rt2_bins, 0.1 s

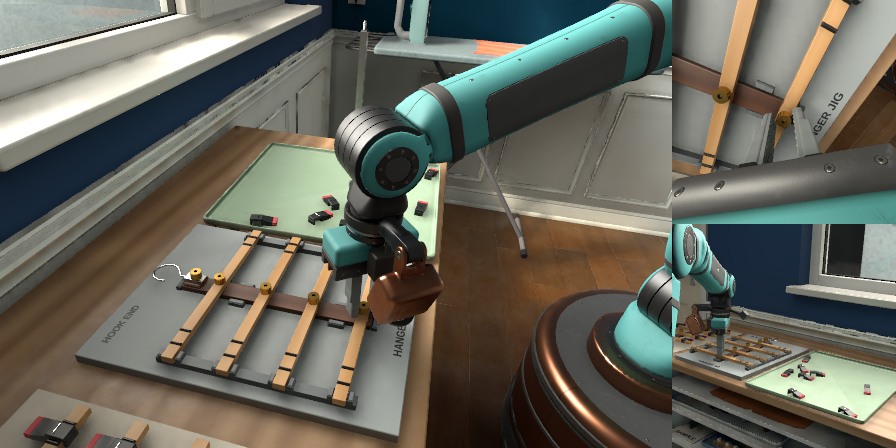R 734 317 50, 0 0 -100, -87 -49 0, 22. Base. Camera 738 764 467, 7 -83 -55, -99 -12 4

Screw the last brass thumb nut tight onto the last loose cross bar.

0 128 128 127 128 129 170 203 128 128 128
